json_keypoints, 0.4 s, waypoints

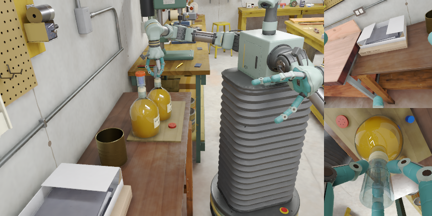R 542 -199 275, -1 1 -100, 7 -100 -1, 29, tips 0 -23 145, 19 11 145, -20 11 145. L 343 516 417, 97 -6 -25, -5 -100 7, 142, tips 0 82 147, 71 -41 147, -71 -41 147. Base. Camera 788 1138 740, -17 -88 -45, -97 22 -6
{"right": {"points": [543.8, -200.7, 395.3, 540.5, -174.9, 275.6, 543.9, -223.9, 275.0], "thumb": [0.0, -22.9, 145.4], "index": [19.1, 11.5, 145.3], "middle": [-19.6, 11.1, 145.5]}, "left": {"points": [227.1, 523.0, 446.0, 339.6, 434.8, 422.3, 346.9, 596.4, 410.8], "thumb": [0.0, 82.0, 146.6], "index": [71.1, -41.0, 146.5], "middle": [-71.1, -41.0, 146.5]}, "base": [0.0, 0.0, 0.000]}

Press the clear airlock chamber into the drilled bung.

{"right": {"points": [544.4, -200.7, 381.0, 541.1, -182.3, 261.3, 543.5, -216.3, 260.8], "thumb": [0.0, -0.8, 134.4], "index": [-6.9, -3.5, 129.1], "middle": [7.5, -3.8, 129.1]}, "left": {"points": [227.8, 523.0, 445.8, 340.2, 434.9, 421.9, 347.6, 596.4, 410.5]}}
